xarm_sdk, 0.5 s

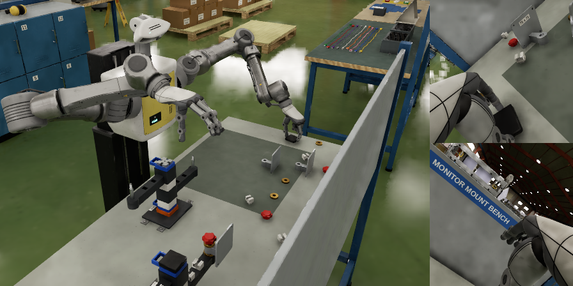R 586 -407 436, 45 -6 -89, 89 1 45, 104, tips 9 -10 133, 25 112 135, 6 113 135, -11 113 131. L 557 431 25, 1 0 -100, -99 16 -1, 28, tips 13 -19 134, 16 -79 135, 7 -47 71, -11 -45 62. Base. Camera 1098 -1190 940, -44 75 -50, 86 52 1
right.set_servo_cartesian([585.8, -406.7, 435.6, 153.4, 3.2, 88.9])
right.set_gripper_position(850)
right.move_thumb(8.8, -10.1, 133.0)
right.move_index(24.9, 112.3, 134.9)
right.move_middle(6.5, 112.7, 135.3)
right.move_ring(-11.4, 113.2, 131.3)
left.set_servo_cartesian([557.2, 431.0, 24.7, -179.5, 0.0, -99.4])
left.set_gripper_position(229)
left.move_thumb(13.4, -19.0, 134.0)
left.move_index(15.7, -79.3, 135.3)
left.move_middle(6.9, -47.1, 70.7)
left.move_ring(-10.7, -44.7, 62.1)
base.move(0.0, 0.0, 0.0)

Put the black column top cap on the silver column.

right.set_servo_cartesian([585.6, -407.4, 435.5, 153.4, 3.2, 88.9])
right.move_thumb(8.8, -9.9, 133.1)
right.move_index(24.9, 112.2, 134.9)
right.move_middle(6.5, 112.7, 135.4)
right.move_ring(-11.4, 113.1, 131.4)
left.set_servo_cartesian([555.9, 330.0, 91.3, -179.5, 0.0, -108.6])
left.set_gripper_position(110)
left.move_thumb(14.4, -41.1, 130.0)
left.move_index(18.5, -57.4, 130.3)
left.move_middle(6.9, -48.2, 67.7)
left.move_ring(-10.7, -46.1, 60.2)
base.move(0.0, 0.1, 0.0)
